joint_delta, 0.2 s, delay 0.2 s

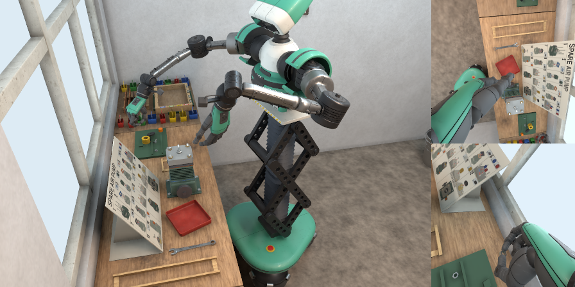R joints 79 51 -91 76 85 -40 0, 606 -259 174, 0 0 -100, 90 43 0, 2, tips 18 34 106, 19 58 108, 6 44 64, -10 42 57, -22 41 52. L joints 95 71 -72 90 -69 91 -49, 501 302 450, 32 -85 -41, 8 -41 91, 10, tips 69 -88 87, 29 -109 120, 5 -116 127, -18 -110 121, -41 -93 104. Torso joints 382. Base. Camera 838 1257 1057, -31 -77 -56, -91 40 -4

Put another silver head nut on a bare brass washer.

R499494553514618430280498t500503499i500497498m500500500r500500500l501500500 L500500500500500500500499t499501500i500500500m500500500r500500500l500500500 B500500500
